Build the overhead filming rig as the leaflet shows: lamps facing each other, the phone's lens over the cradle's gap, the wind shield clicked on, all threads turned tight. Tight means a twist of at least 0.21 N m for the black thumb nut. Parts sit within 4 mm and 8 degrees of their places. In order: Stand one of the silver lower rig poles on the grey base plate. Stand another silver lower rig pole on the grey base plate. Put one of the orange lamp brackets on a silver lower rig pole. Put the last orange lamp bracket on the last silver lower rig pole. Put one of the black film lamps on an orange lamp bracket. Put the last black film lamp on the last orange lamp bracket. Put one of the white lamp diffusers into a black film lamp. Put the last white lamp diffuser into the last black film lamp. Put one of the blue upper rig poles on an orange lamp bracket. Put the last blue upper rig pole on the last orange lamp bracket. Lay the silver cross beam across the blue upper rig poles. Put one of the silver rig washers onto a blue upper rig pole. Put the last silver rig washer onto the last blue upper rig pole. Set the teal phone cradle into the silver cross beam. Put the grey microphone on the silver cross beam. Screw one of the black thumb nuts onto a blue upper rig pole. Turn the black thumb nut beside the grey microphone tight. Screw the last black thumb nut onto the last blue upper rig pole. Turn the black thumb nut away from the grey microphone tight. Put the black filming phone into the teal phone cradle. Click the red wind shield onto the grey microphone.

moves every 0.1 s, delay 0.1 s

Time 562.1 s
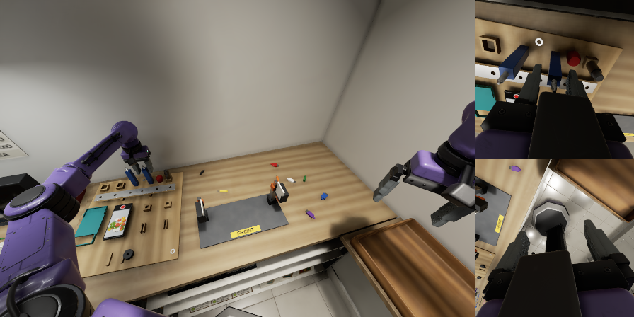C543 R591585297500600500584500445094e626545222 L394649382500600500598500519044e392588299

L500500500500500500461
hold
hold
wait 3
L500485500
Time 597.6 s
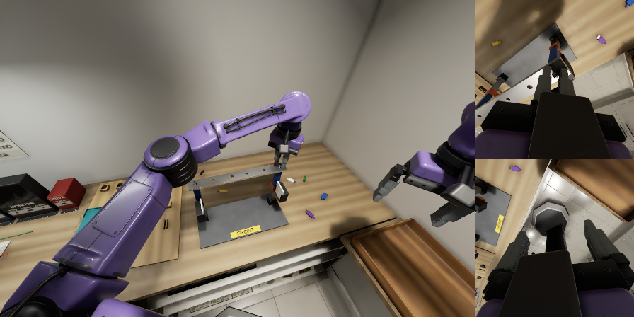C543 R591586297500600500584500445094e626545222 L538611354500600500587500450015e465566314

hold
hold
hold
L500501500500500500515
hold
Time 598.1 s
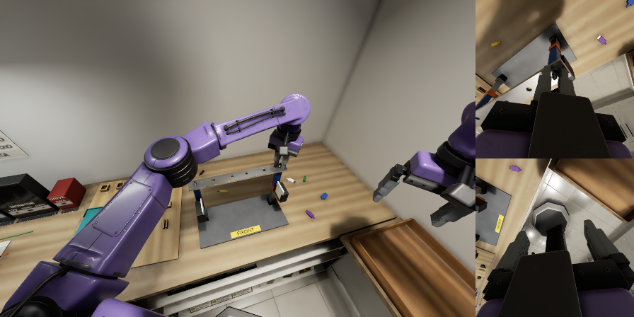C543 R591586297500600500584500445094e626545222 L538612355500600500587500450015e465566314

hold
hold
L500494500
L499483500
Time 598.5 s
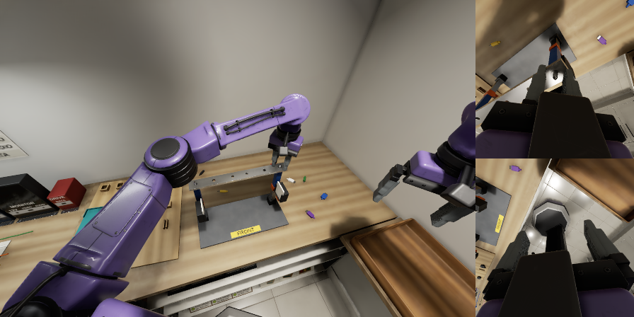C543 R591586297500600500584500445094e627545222 L538612355500600500587500450030e465566314

L489477502500499500500
L471479506501496499500e471491507
L452488510501493499500e451496511
L440499513501491499500e440501511
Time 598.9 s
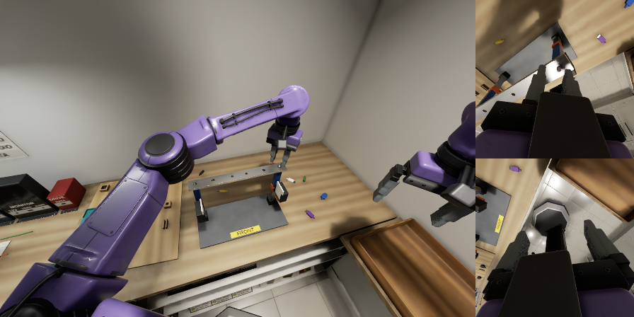C543 R591586297500600500584500445094e626545222 L532605356500600501588500452030e456563316

L436507514501491499497e437504507
L436513514501491500500e440508503
L437516514501491500500e443509499
L438519513501491500500e446512496
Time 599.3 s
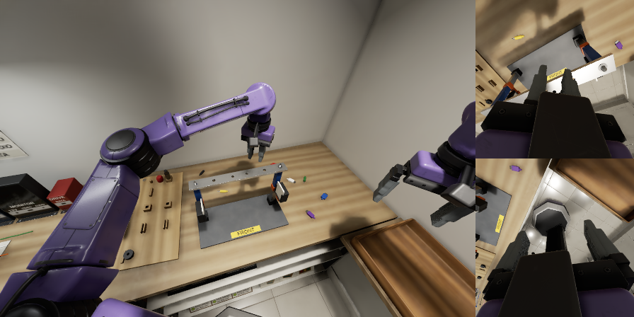C543 R591585297500600500584500445094e627545222 L511607360501600503592500462027e436565317

L438520514502490500500e448513493
L438522513502490500500e451513490
L438523513502491500500e455512488
L439523513501491500500e458515486
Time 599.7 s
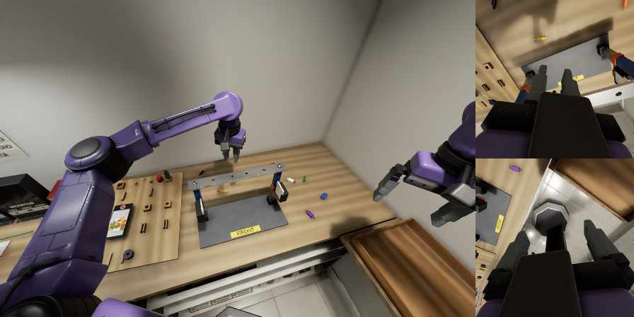C543 R591586297500600500584500445094e627545222 L490615365502600506596500473027e418569314

L439523513501491500500
L439522514502491501500
L439523513502491501500
L439522513502491500500e469513482
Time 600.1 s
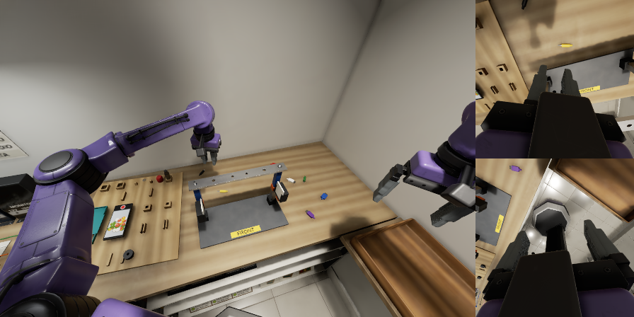C543 R591586297500600500584500445094e627545222 L468623370501600508599501484027e404574308

L439523513502491500500
L439523513502491500500
L439523513502491500500
L439523513502491500500
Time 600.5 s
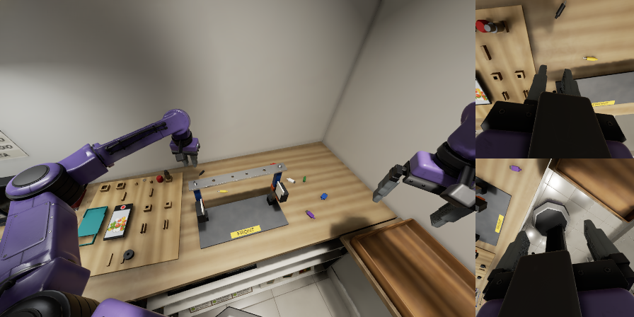C543 R591586297500600500584500445094e627545222 L447631375500599510600501495027e395578302

L439522514502491500500e484509485
L439522513502492500500e486511486
L439522513502492500500
L439522513502491500500
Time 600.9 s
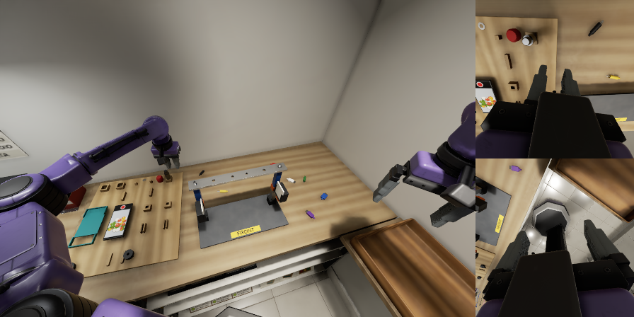C543 R591586297500600500584500445094e627545222 L425639380499599512600500505027e389581297

L440523513502491500500
L440524513503491501500
L442528513503491501500
L443531513503492501500
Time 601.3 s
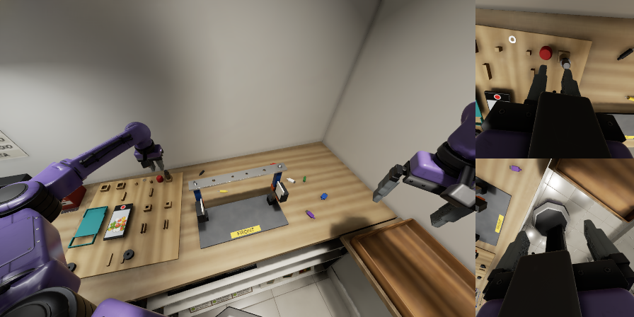C543 R591586297500600500584500445094e627545222 L404647384498599514599500516027e388583295

L447534512502492500500e508515506
L451537511502493500500
L463531508502494501500
L480519505
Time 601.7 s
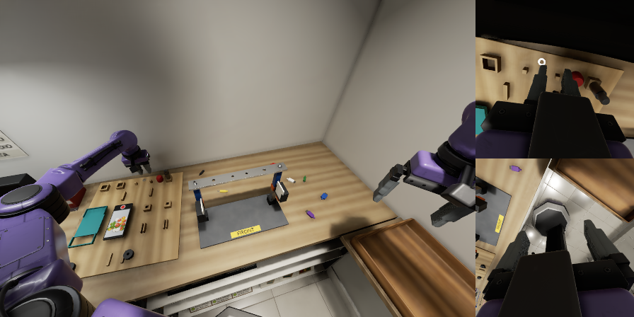C543 R591585297500600501584500445094e627545222 L385659388496599516597499525027e392587298

L493507502501499501500
hold
L501499500
hold
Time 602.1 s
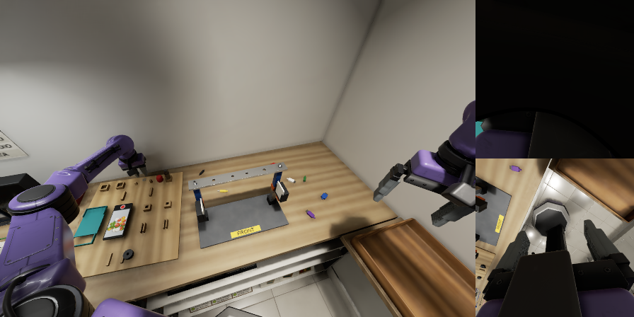C543 R591585297500600500584500445094e626545222 L382662389495598517596500527027e393588299

hold
L500513501
L500523501
L500523500
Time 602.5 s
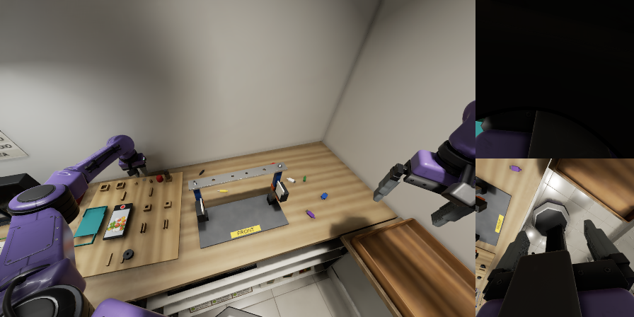C543 R591585297500600500584500445094e626545222 L382664389495598517596500527027e394589300

hold
L500503500
hold
hold
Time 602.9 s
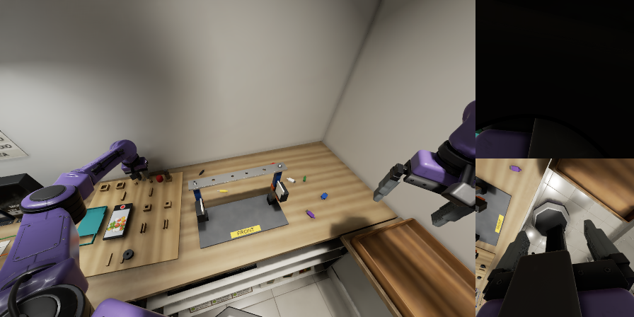C543 R591585297500600500584500445094e626545222 L382668390495598517596500527027e395591300

L500501500500500500486
hold
hold
hold
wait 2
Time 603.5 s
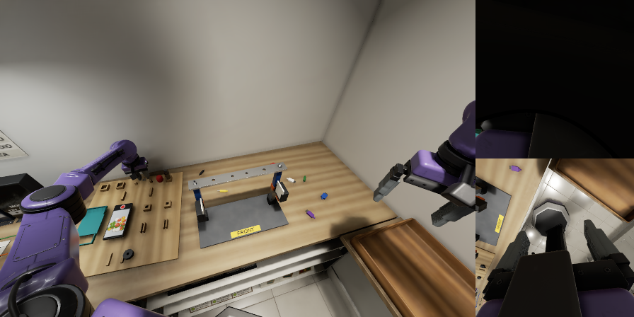C543 R591585297500600500584500445094e626545222 L382668390495598517596500527014e395591300

hold
hold
L501487499
L504473497
L514462492
